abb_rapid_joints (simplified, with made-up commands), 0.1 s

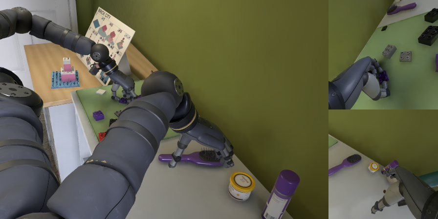R joints 67 109 -56 135 -108 73 -120, 370 -450 1051, 0 0 -100, 88 -48 0, 96, tips 15 -12 123, 21 106 124, 4 106 125, -13 107 122, -28 104 102. L joints 83 37 -102 90 86 -36 -4, 576 83 849, 0 0 -100, -55 84 0, 16, tips 17 -25 106, 17 -67 107, 6 -44 72, -10 -40 64, -21 -39 58. Torso joints 675. Base. Camera -37 -701 1492, 62 56 -56, 71 -70 9
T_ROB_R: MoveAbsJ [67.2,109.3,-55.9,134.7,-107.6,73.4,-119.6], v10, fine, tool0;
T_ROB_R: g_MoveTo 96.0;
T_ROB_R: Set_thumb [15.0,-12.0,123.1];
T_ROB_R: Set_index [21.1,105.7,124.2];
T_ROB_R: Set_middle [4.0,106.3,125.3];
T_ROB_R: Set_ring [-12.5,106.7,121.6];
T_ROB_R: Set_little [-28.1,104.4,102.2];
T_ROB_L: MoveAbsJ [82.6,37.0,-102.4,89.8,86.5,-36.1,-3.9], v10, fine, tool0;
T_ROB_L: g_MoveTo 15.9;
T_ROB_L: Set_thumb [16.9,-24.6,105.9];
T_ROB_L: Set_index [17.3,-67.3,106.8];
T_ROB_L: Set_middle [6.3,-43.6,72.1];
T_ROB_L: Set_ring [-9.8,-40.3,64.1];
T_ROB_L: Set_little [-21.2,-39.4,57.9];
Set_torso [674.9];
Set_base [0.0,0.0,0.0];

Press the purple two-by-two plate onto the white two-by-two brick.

T_ROB_R: MoveAbsJ [67.1,109.2,-55.9,134.7,-107.6,73.4,-119.6], v10, fine, tool0;
T_ROB_L: MoveAbsJ [82.5,37.0,-102.5,89.7,86.5,-36.1,-4.0], v20, fine, tool0;
T_ROB_L: g_MoveTo 0.9;
T_ROB_L: Set_thumb [17.9,-29.5,104.9];
T_ROB_L: Set_index [18.3,-61.3,105.8];
T_ROB_L: Set_middle [6.3,-43.5,69.1];
T_ROB_L: Set_ring [-9.8,-40.3,61.1];
T_ROB_L: Set_little [-20.1,-39.3,56.0];
